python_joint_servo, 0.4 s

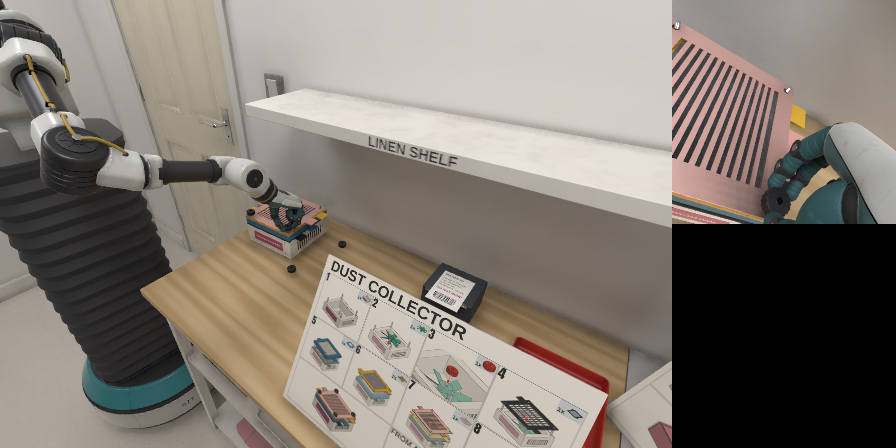R joints -20 64 94 57 -35 9, 385 -542 115, 0 0 -100, 100 -3 0, 16, tips 14 32 123, 25 64 125, 6 63 124, -10 41 58, -22 41 53. Torso joints 450. Base. Camera -52 -1222 647, 56 61 -55, 73 -68 -1
arm.servo_j([-0.342, 1.114, 1.635, 0.996, -0.618, 0.152])
arm.gripper.move(0.016)
arm.move_thumb(0.014, 0.032, 0.123)
arm.move_index(0.025, 0.064, 0.125)
arm.move_middle(0.006, 0.063, 0.124)
arm.move_ring(-0.010, 0.041, 0.058)
arm.move_little(-0.022, 0.041, 0.053)
torso.move(0.450)
base.move(0.000, 0.000, 0.000)

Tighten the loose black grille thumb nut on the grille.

arm.servo_j([-0.275, 0.915, 1.707, 0.370, -0.929, 0.926])
arm.gripper.move(0.002)
arm.move_thumb(0.017, 0.054, 0.115)
arm.move_index(0.022, 0.052, 0.121)
arm.move_middle(0.005, 0.054, 0.120)
arm.move_ring(-0.010, 0.042, 0.056)
arm.move_little(-0.021, 0.041, 0.052)
